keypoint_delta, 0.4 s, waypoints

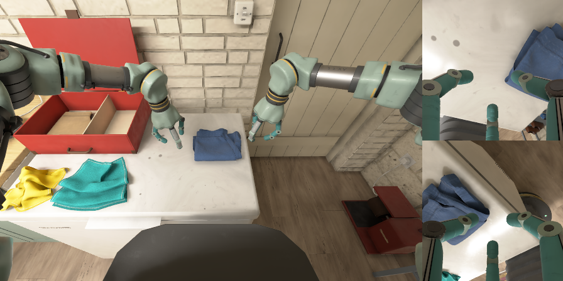R 168 468 446, -14 99 0, 25 3 -97, 45, tips 0 -31 147, 27 15 147, -27 15 146. L -133 492 446, 14 99 0, 50 -7 87, 61, tips 0 38 146, 33 -20 146, -33 -19 146. Base. Head 0 48. Camera 602, 0 75 66, 100 0 0

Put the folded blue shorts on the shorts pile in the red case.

R488504491503499513502503502t500496500i503502500m497502500 L509500491499500512502502500t500501500i500500500m500500500 B500500500
